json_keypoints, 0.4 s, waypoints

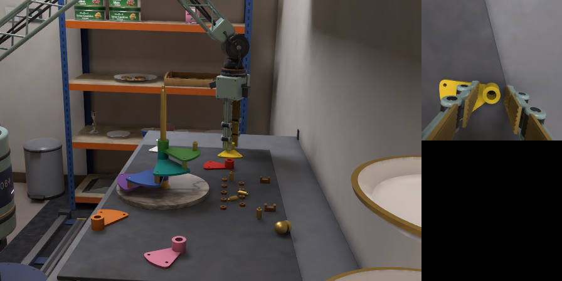R 875 205 822, 0 0 -100, 39 92 0, 48. Base. Camera 853 -1413 1293, -3 96 -28, 100 4 3
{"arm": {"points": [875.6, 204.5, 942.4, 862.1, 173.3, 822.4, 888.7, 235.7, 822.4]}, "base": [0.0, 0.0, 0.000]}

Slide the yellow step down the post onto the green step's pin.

{"arm": {"points": [875.5, 204.5, 942.7, 871.6, 195.2, 822.7, 879.6, 213.9, 822.7]}, "base": [0.0, -0.1, 0.000]}
